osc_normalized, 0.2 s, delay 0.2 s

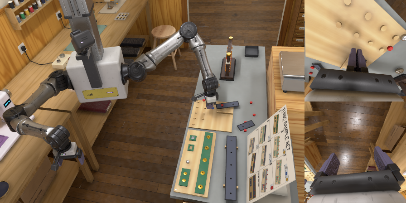R 576 -71 237, 0 0 -100, 0 -100 0, 94. L 119 644 63, 0 0 -100, -100 -7 0, 3. Base. Camera 1348 426 1243, -74 -8 -66, 1 99 -12

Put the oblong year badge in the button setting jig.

[0.000, 0.000, 0.000, 0.000, 0.000, 0.000, -1.00, 0.233, -0.136, 0.001, 0.001, 0.001, -0.206, 1.00, 0.000, 0.000, 0.000]
